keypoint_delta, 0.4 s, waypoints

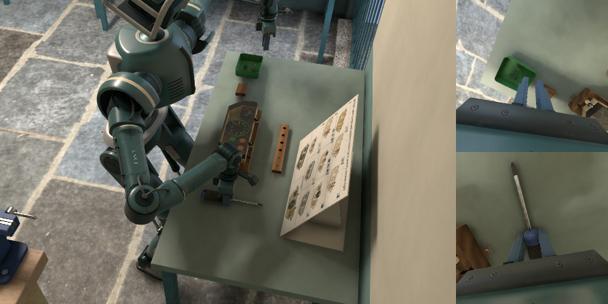R 31 1243 936, 0 100 0, -17 0 -99, 26. L 177 1104 1584, 1 100 0, 11 0 -99, 16. Base. Camera 1256, 2 74 68, 100 -3 0

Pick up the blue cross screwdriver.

R500459500499501493501501507 L499496494503499461497502529 B500500500
